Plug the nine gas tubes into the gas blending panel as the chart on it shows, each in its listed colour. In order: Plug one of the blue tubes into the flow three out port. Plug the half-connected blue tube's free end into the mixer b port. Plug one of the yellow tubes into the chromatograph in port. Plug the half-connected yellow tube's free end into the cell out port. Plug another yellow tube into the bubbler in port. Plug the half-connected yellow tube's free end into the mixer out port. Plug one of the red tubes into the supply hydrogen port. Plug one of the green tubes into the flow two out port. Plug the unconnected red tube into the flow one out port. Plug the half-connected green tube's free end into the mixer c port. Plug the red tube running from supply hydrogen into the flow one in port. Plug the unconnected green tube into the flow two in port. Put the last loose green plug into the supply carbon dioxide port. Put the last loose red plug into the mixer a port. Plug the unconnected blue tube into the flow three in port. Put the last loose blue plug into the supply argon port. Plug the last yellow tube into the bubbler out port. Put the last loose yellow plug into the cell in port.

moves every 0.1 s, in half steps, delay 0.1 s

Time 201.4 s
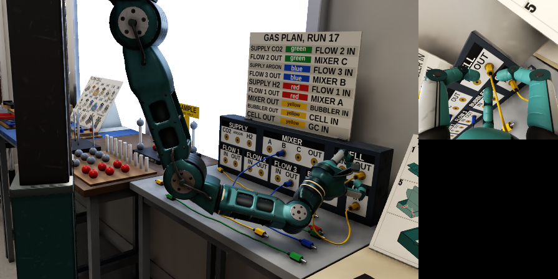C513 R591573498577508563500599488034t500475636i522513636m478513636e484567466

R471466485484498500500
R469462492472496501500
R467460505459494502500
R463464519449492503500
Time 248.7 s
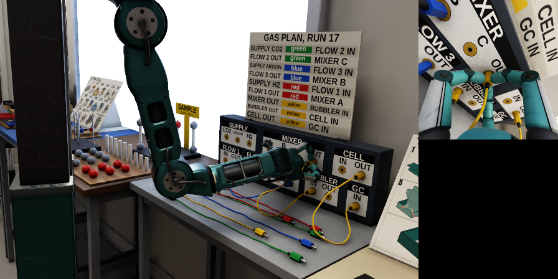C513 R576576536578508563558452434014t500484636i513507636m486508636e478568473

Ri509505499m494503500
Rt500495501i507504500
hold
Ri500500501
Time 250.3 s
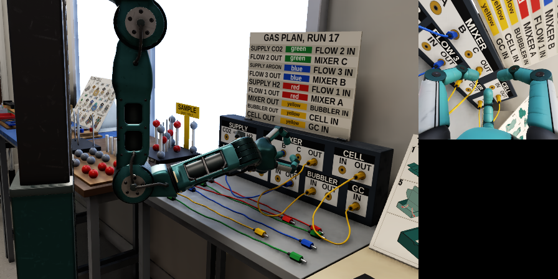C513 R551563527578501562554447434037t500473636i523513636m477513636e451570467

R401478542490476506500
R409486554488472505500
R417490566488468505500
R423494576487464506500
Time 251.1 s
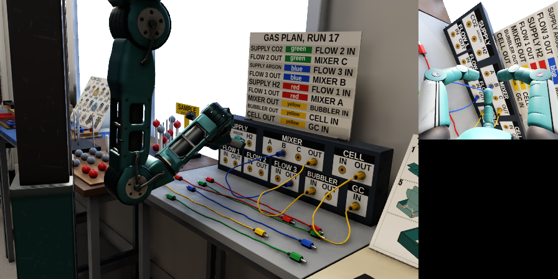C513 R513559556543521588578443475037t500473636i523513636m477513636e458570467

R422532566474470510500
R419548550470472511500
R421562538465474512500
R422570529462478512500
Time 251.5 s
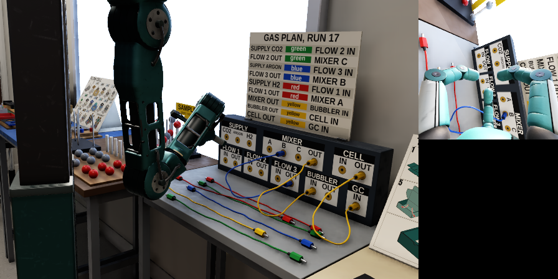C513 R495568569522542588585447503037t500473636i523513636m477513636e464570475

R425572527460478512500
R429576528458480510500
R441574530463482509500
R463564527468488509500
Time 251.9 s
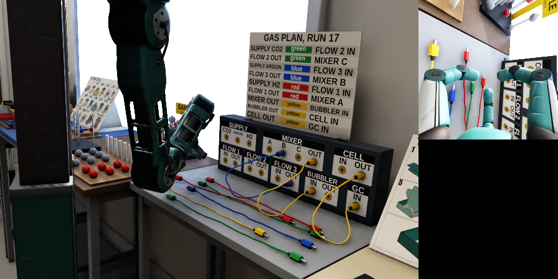C513 R479585575506567574586459530037t500473636i523513636m477513636e467569485

R485550522477492507500
R495526512488496505500
hold
hold
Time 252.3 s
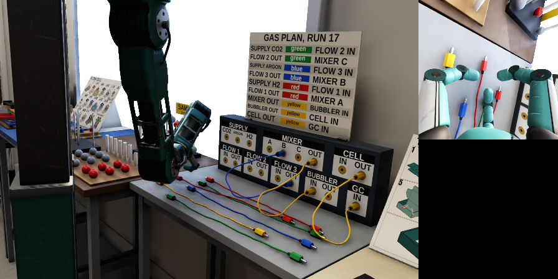C513 R475594579499577564586468540037t500473636i523513636m477513636e468567491

hold
R501510513500498500500
R501524526500496500500
R501532534500494500500
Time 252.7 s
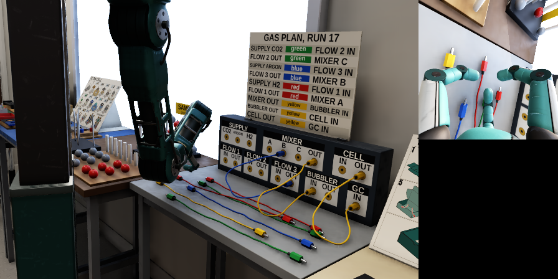C513 R475595580498577564586468540037t500473636i523513636m477513636e469566493

R501536537500494500500
R501536531500496500500
R499534523
R499526514
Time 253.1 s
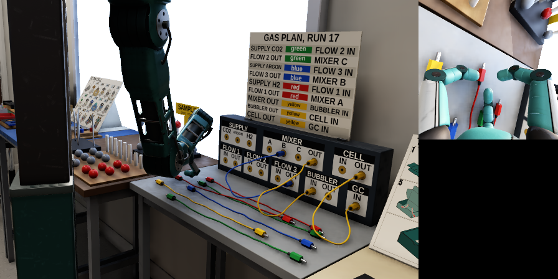C513 R475603588496577564584468544037t500473636i523513636m477513636e470565497

R501518510
R500510506
hold
hold
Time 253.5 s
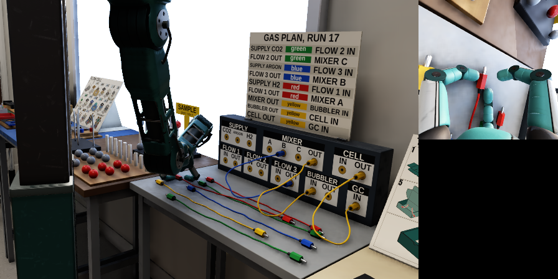C513 R475607589496577564584468544037t500473636i523513636m477513636e470564498

Rt500503500i498499500m502499500
Rt500505500i496498500m504498500
hold
Rt500504500i496498500m504498500
Ri496498500m504498500
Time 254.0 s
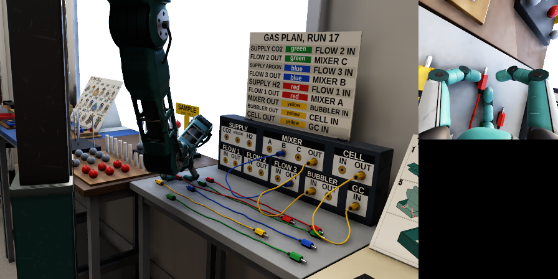C513 R475607589496577564584468544029t500478636i519511636m480512636e470564498

Rt500503500i496498500m504498500
Ri496498500m504498500
Rt500503500i496498500m504498500
Rt500501500i496498500m499500500
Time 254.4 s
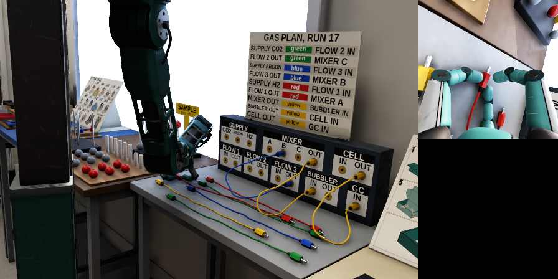C513 R475607589496577564584468543021t500481636i515509636m484509636e470564498

Rt500498500i496498500
Rt500498500i496498500m499501500
Rt500501499i499499499m502499499
Rt500505498i497498497m506497497
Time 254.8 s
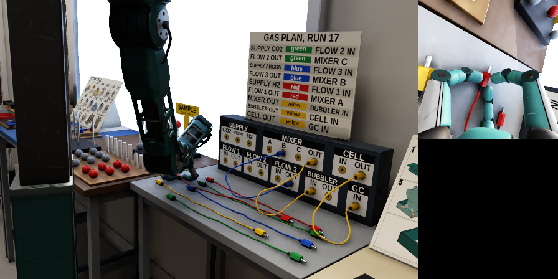C513 R475607589496577564584468543019t500480636i511506636m483510636e470564498

Rt500502500i498499500m502499500
Ri500500501
Rt500502499i498499499m503498498
Rt500505497i495497496m507496495
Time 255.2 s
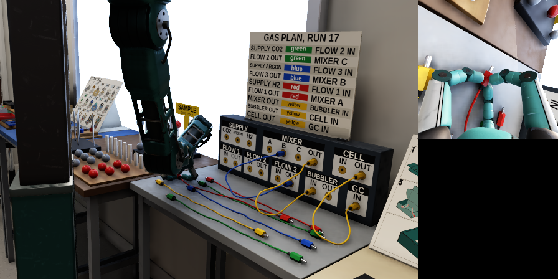C513 R475607589496577564584468543015t500482636i510506636m485509636e470564498

Rt500506496i493496494m508495494
R500498500i495497497
R500492500t500507496m509495494
R500484500i499499501
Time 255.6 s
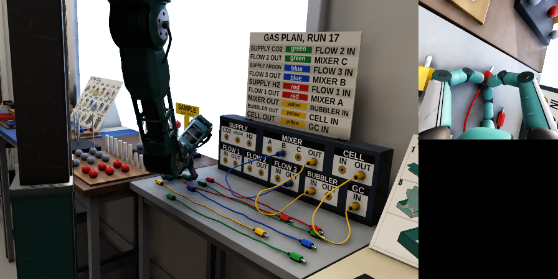C513 R475607589496577564584468543010t500482636i505503631m485508636e470564498

R500476500i500500502
R500474500500498500500
R500484500
hold
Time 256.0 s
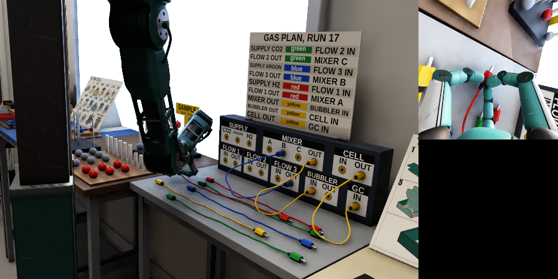C513 R475602589496577564584468544010t500482637i505503632m485508636e471564499

Ri501501502m507495494
Rt500506496i502501503m506495495
R500496500501502499500i503501504m506495496
R501478499507510493500i502501503m506495496
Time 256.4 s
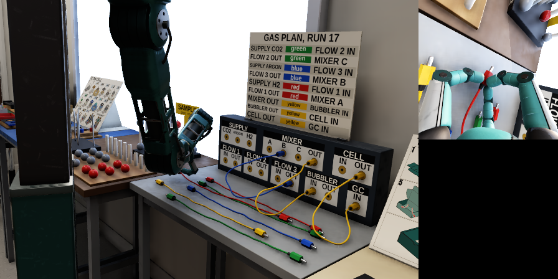C513 R475602589496577564584468544011t500483636i506503633m485508636e471564499

R503458497511520488500m506495496
R512448495512534487500i499500500m506495495
R523448493511550488500m506495495
R533452489509558492500m506494495
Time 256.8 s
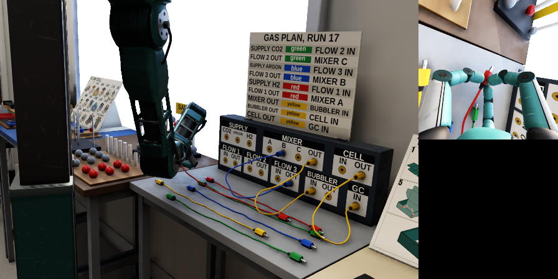C513 R478593589515571568588458524012t500483636i507504635m485508636e467567493

R540456488510560496500m506494495
R543462488511560501500m506494495
R545464490514558504500i498499499m506494494
R550462487517556507500t500506495m507494494
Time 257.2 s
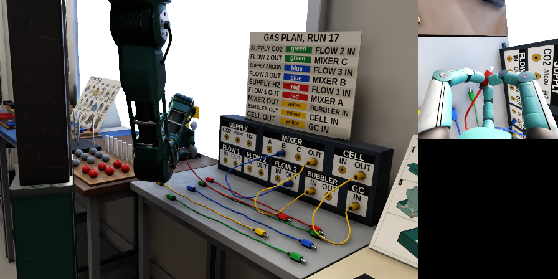C513 R487583586546566559588457481012t500483636i507504635m485508636e464567491

R556458485518552505500m507494494
R568452483518540503500m507494494
R578448482517528498500m507494494
R587456484513522497500m507494494
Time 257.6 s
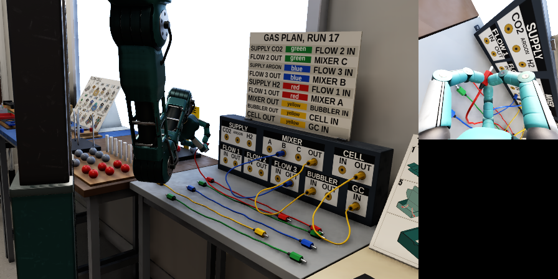C513 R501573582562561549577464447012t500483636i507504635m485508636e466567491

R593472493506520498500m507494494
R589500507496518501500m507494494
R581528519486516505500m507494494
R561536521484512506500t500507495m507493494
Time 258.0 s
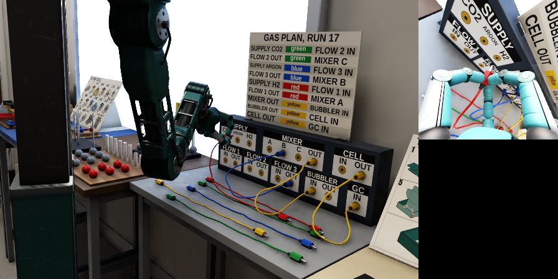C513 R521570582569560540569465436012t500483636i507504635m485508636e473564498

R539530517487508503500i497498498m508493494
R516516510491504502500m508493494
R504504502m508493494
Rm508493493
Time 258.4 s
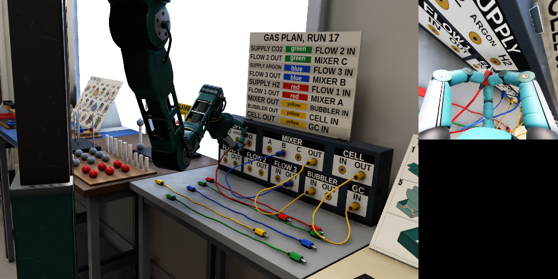C513 R528576585569566531566461436011t500483636i507504635m485508636e476562502

Rm508493494
Ri498499499m508493493
Rm508493493
R501500501m508493493
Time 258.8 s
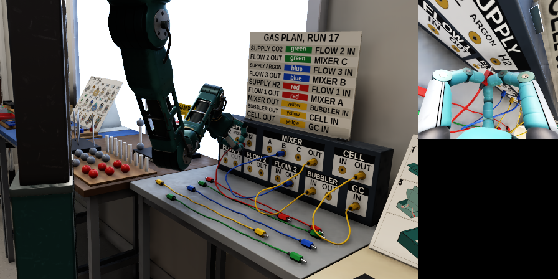C513 R528576584569566531566461436011t500483636i506504634m485508636e475562502

R504500504i498499500m508493493
R508500506500502500500t500508494m508493493
R508500506m508493493
R507500507500502500500m508493494
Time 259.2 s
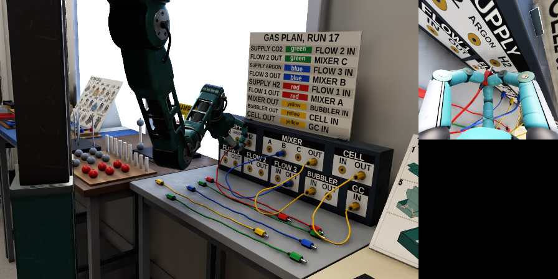C513 R529576585569566531566461435011t500483636i506504634m485508636e476561503

R507498507m508493494
R508498506m508493493
R508500506m508492493
R507500505504496496500i499500500m508492493
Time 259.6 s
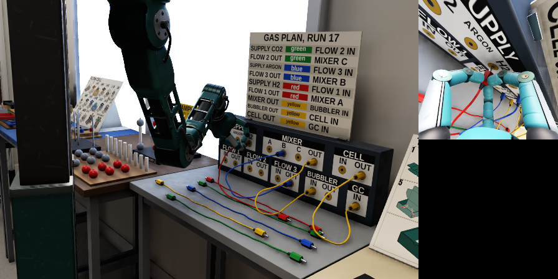C513 R531576587569566530565461435011t500483636i506504634m485508636e477561505

R505498503509490489500t500507495i500500502m507493494
R504498502512484487500t500506495i501501502m506493494
R503498503514482485500t500507494i500500501m507493494
R505498503512488487500i498499500m507492494
